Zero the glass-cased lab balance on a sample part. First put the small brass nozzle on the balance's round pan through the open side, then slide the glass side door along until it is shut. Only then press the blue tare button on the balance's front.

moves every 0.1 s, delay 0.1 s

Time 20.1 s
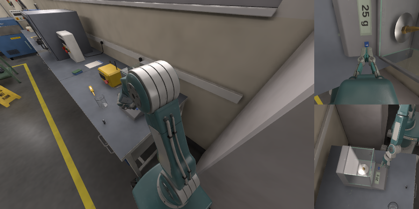C547 R458642380504585553562456565000

R504515507
R505512505
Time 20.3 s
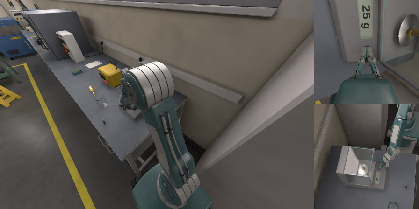C546 R459643383504585553562456565000

R504506502
hold
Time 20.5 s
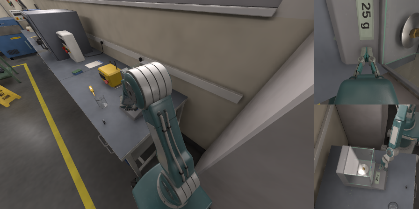C546 R459646384504584553562456565000

hold
hold
R501499500
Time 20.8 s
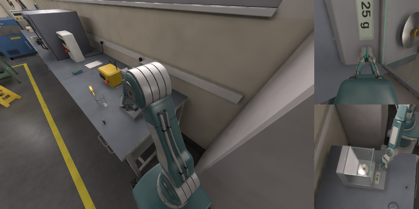C546 R460646384504584554562456565000

R501500500
R502501500
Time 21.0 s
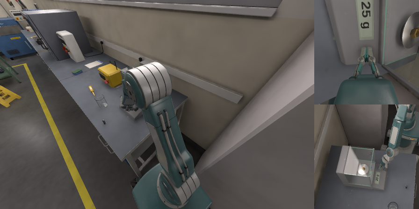C546 R460646384504584554562456565000

R502502500
R502502501
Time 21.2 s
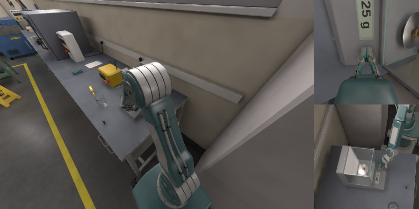C546 R460647384504584554562456565000

R502502501
R502502501
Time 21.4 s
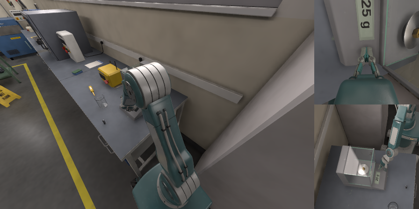C546 R460648384504584554562456565000

R502503501
R501498500
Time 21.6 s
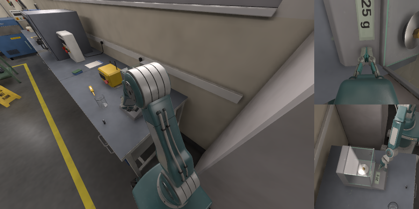C546 R460648384504584554562456565000

hold
R501499500
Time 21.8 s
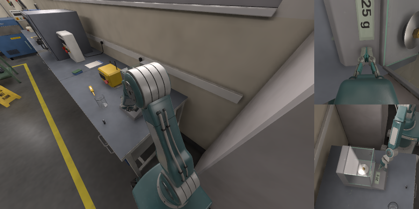C547 R460651383503584554562456565000

hold
hold
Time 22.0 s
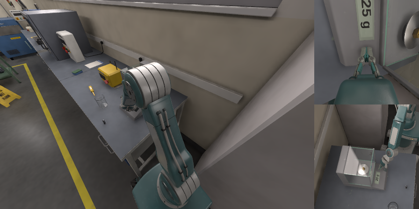C547 R460651384503584554562456565000

hold
R498488496
R496477491500500500513
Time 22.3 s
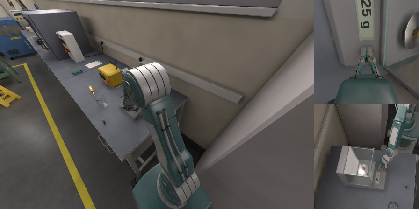C547 R459651383504584553562456565000

R497468483
R500465475500500500540
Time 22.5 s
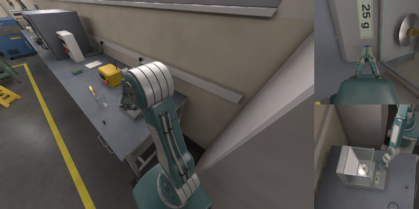C546 R459642382504584554562456565002

R502465468500500500535
R504467466500500500537
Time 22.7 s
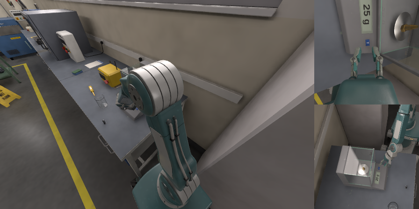C546 R459632374504584554562456565043

R504470468
R504474472499500500517
